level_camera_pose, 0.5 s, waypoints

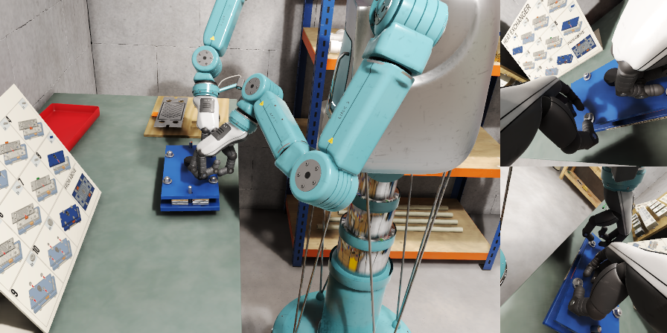R -71 573 1088, 0 100 0, 1 0 -100, 11, tips 18 28 107, 18 66 108, 6 43 73. L -55 572 962, 0 100 0, 88 0 48, 11, tips 18 -29 107, 17 -66 108, 6 -43 73. Base. Camera 635, 2 49 87, 100 -5 0
R482643522500600500501500400011t500500500i500500500m500500500 L486643491500600500588500548011t500500500i500500500m500500500 B500500500

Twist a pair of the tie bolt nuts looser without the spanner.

R482642522500600500418499443011t499500500m500500501 L486642491500600500589500454011t500500499m500500501
